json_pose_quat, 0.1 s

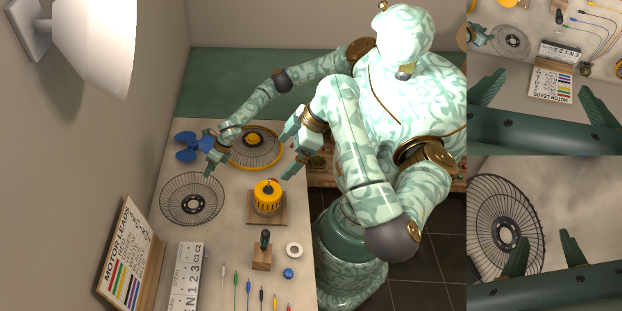R 593 -140 861, 42 15 -90, -43 -83 -34, 45. L 395 194 1306, 42 -4 -91, 12 99 1, 110. Base. Camera 552 761 1964, -4 -66 -75, -100 8 -2
{"right": {"position": [0.593, -0.140, 0.861], "rotation": [0.132, -0.939, 0.256, -0.187], "gripper": 0.045}, "left": {"position": [0.395, 0.194, 1.306], "rotation": [0.217, 0.060, 0.974, -0.009], "gripper": 0.110}, "base": [0.000, 0.000, 0.000]}

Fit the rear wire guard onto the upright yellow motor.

{"right": {"position": [0.601, -0.137, 0.845]}}
